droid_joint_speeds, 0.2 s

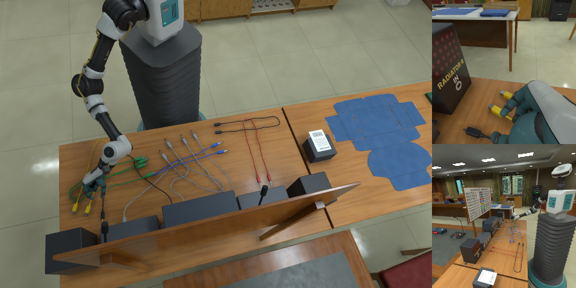R joints -9 42 81 -10 -72 149, 337 -660 76, 50 -36 -79, -58 -81 0, 14, tips 15 26 125, 16 67 125, 7 43 74, -10 40 66, -21 39 60. Torso joints 433. Base. Camera 845 -591 1231, -27 37 -89, 70 71 8

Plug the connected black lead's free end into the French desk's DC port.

[-0.07, -0.13, -0.08, -0.15, 0.12, 0.10, 0.86, 0.000, 0.000, 0.000, 0.000, 0.000, 0.000, 0.000, 0.000, 0.000, 0.000, 0.000, 0.000, 0.000, 0.000, 0.000, 0.000, 0.000, 0.000, 0.00]
